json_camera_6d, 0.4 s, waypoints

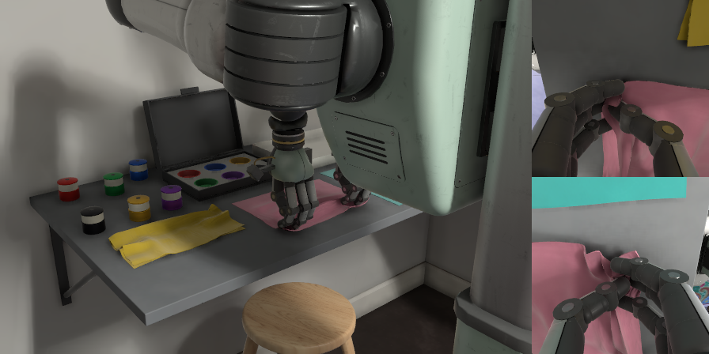R 182 40 1180, 1 94 35, 60 27 -75, 0, tips 0 1 140, 23 0 142, 0 17 148, -23 0 143. L 45 79 1080, 2 94 35, -60 -27 75, 0, tips 0 -3 141, 23 -5 143, 0 -20 147, -23 -10 144. Base. Camera 479, -1 -94 -35
{"right": {"position": [0.182, 0.040, 1.180], "rotation": [0.800, -0.219, 0.558, 0.600, 0.274, -0.752], "gripper": 0.000, "thumb": [0.000, 0.001, 0.140], "index": [0.023, 0.000, 0.142], "middle": [0.000, 0.017, 0.148], "ring": [-0.023, 0.000, 0.143]}, "left": {"position": [0.045, 0.079, 1.080], "rotation": [-0.798, 0.229, -0.558, -0.603, -0.270, 0.751], "gripper": 0.000, "thumb": [0.000, -0.003, 0.141], "index": [0.023, -0.005, 0.143], "middle": [0.000, -0.020, 0.147], "ring": [-0.023, -0.010, 0.144]}, "base": [0.000, 0.000, 0.000]}

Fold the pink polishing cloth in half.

{"right": {"position": [0.183, 0.024, 1.174], "rotation": [0.801, -0.220, 0.557, 0.599, 0.276, -0.752], "gripper": 0.000, "thumb": [0.000, 0.013, 0.133], "index": [0.023, -0.001, 0.142], "middle": [0.000, -0.003, 0.140], "ring": [-0.023, -0.003, 0.141]}, "left": {"position": [0.044, 0.063, 1.074], "rotation": [-0.798, 0.229, -0.558, -0.603, -0.272, 0.750], "gripper": 0.000, "thumb": [0.000, -0.018, 0.132], "index": [0.023, -0.005, 0.143], "middle": [0.000, -0.001, 0.141], "ring": [-0.023, -0.005, 0.142]}, "base": [0.000, 0.000, 0.000]}
